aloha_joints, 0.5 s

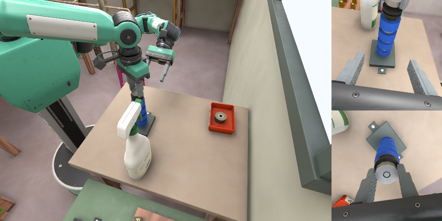R joints 140 -11 -128 72 -26 75 155, 548 139 203, 0 0 -100, -99 16 0, 34. L joints 63 77 -48 116 -50 59 -44, 512 267 167, 23 -84 -50, -97 -26 0, 71. Torso joints 593. Base. Camera 902 -154 614, -40 52 -76, 79 61 0
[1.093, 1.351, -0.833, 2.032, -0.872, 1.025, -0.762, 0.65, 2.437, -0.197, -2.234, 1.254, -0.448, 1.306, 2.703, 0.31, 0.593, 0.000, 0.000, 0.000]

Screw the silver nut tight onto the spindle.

[1.094, 1.352, -0.833, 2.034, -0.873, 1.024, -0.760, 0.65, 2.435, -0.193, -2.228, 1.260, -0.454, 1.303, 2.683, 0.42, 0.593, 0.000, 0.000, 0.000]
